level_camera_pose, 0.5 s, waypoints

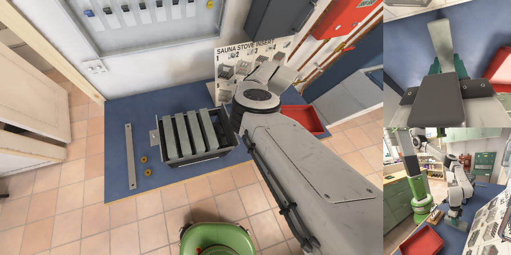R 356 599 378, 0 100 0, 96 0 26, 34. Camera 650, 0 91 41, 100 0 0
R589650344500600500596500526034

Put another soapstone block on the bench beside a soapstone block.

R589650344499600500596501527049
